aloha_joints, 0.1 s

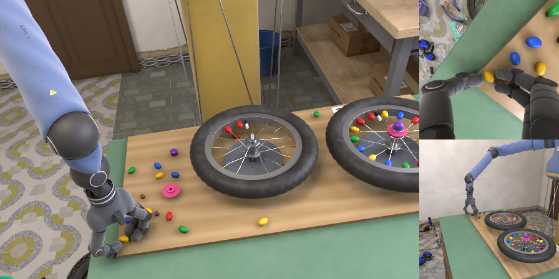R joints 77 47 -113 73 -56 0 -5, 802 -491 14, 0 1 -100, -54 84 0, 22, tips 0 -23 158, 15 22 160, -15 22 160. Torso joints 877. Camera 1359 -313 789, -74 9 -67, 22 97 -11
[1.342, 0.813, -1.976, 1.269, -0.975, 0.009, -0.080, 0.14, 0.000, -0.023, 0.158, 0.015, 0.022, 0.160, -0.015, 0.022, 0.160, 0.877]

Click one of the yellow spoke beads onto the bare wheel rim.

[1.348, 0.819, -1.973, 1.279, -0.982, 0.006, -0.078, 0.08, 0.000, -0.018, 0.159, 0.015, 0.017, 0.160, -0.015, 0.017, 0.160, 0.877]
